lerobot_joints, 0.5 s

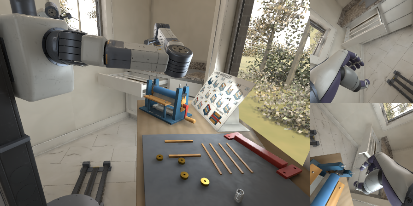R joints 79 55 -59 99 87 -69 -35, 607 -234 1133, 37 -13 -92, 36 93 1, 21, tips 15 21 125, 15 72 125, 6 43 74, -10 40 66, -21 39 59. L joints 93 73 -57 119 77 -100 51, 472 351 1219, 0 0 -100, -98 -20 0, 42, tips 15 -18 125, 21 -75 125, 4 -76 125, -12 -76 122, -27 -78 109. Torso joints 729. Base. Camera -301 -707 1258, 83 43 -35, 47 -88 4
{"right_j1.pos": 78.8, "right_j2.pos": 55.5, "right_j3.pos": -59.5, "right_j4.pos": 99.4, "right_j5.pos": 87.2, "right_j6.pos": -68.7, "right_j7.pos": -35.0, "right_grip.pos": 22, "right_thumb_x.pos": 14.9, "right_thumb_y.pos": 21.4, "right_thumb_z.pos": 124.8, "right_index_x.pos": 15.2, "right_index_y.pos": 72.3, "right_index_z.pos": 125.5, "right_middle_x.pos": 6.5, "right_middle_y.pos": 43.3, "right_middle_z.pos": 74.4, "right_ring_x.pos": -9.6, "right_ring_y.pos": 40.3, "right_ring_z.pos": 65.8, "right_little_x.pos": -21.3, "right_little_y.pos": 39.2, "right_little_z.pos": 59.2, "left_j1.pos": 93.1, "left_j2.pos": 73.2, "left_j3.pos": -56.8, "left_j4.pos": 119.1, "left_j5.pos": 77.3, "left_j6.pos": -100.2, "left_j7.pos": 51.3, "left_grip.pos": 44, "left_thumb_x.pos": 15.2, "left_thumb_y.pos": -18.4, "left_thumb_z.pos": 124.6, "left_index_x.pos": 21.1, "left_index_y.pos": -75.2, "left_index_z.pos": 125.2, "left_middle_x.pos": 4.2, "left_middle_y.pos": -75.8, "left_middle_z.pos": 125.3, "left_ring_x.pos": -12.4, "left_ring_y.pos": -75.9, "left_ring_z.pos": 121.7, "left_little_x.pos": -27.4, "left_little_y.pos": -78.0, "left_little_z.pos": 108.8, "t1.pos": 728.5, "forward.pos": 0.0, "left.pos": 0.0, "turn_left.pos": 0.0}

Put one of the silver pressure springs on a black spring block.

{"right_j1.pos": 68.7, "right_j2.pos": 78.5, "right_j3.pos": -55.9, "right_j4.pos": 113.7, "right_j5.pos": 93.5, "right_j6.pos": -60.7, "right_j7.pos": -36.2, "right_grip.pos": 23, "right_thumb_x.pos": 15.1, "right_thumb_y.pos": 21.1, "right_thumb_z.pos": 124.8, "right_index_x.pos": 15.1, "right_index_y.pos": 72.5, "right_index_z.pos": 125.4, "right_middle_x.pos": 6.3, "right_middle_y.pos": 43.3, "right_middle_z.pos": 74.1, "right_ring_x.pos": -9.7, "right_ring_y.pos": 40.3, "right_ring_z.pos": 66.1, "right_little_x.pos": -21.1, "right_little_y.pos": 39.1, "right_little_z.pos": 59.2, "left_j1.pos": 93.1, "left_j2.pos": 73.2, "left_j3.pos": -56.8, "left_j4.pos": 119.1, "left_j5.pos": 77.3, "left_j6.pos": -100.2, "left_j7.pos": 51.3, "left_grip.pos": 44, "left_thumb_x.pos": 15.6, "left_thumb_y.pos": -17.6, "left_thumb_z.pos": 124.2, "left_index_x.pos": 20.8, "left_index_y.pos": -74.6, "left_index_z.pos": 125.8, "left_middle_x.pos": 4.2, "left_middle_y.pos": -75.7, "left_middle_z.pos": 125.4, "left_ring_x.pos": -12.4, "left_ring_y.pos": -75.7, "left_ring_z.pos": 121.7, "left_little_x.pos": -27.4, "left_little_y.pos": -78.1, "left_little_z.pos": 108.7, "t1.pos": 728.6, "forward.pos": 0.0, "left.pos": 0.0, "turn_left.pos": 0.0}
